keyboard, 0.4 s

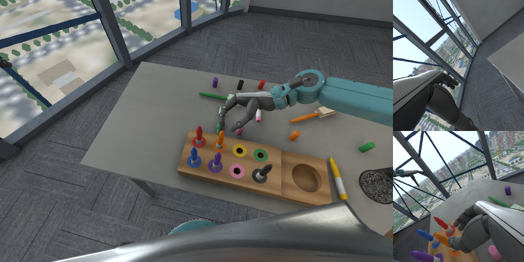R 89 418 269, -64 37 -68, -63 26 73, 25, tips 15 27 124, 21 67 125, 4 68 125. L -487 305 314, 0 99 14, 1 14 -99, 96, tips 15 12 123, 21 -106 124, 4 -106 125. Base. Head -10 60. Camera 525, 0 86 51, 100 0 0

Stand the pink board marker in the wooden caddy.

R> d11 f4 w26 k4 e13 l10 z2 thumb 0 -6 2 index 0 3 1 middle 0 1 1
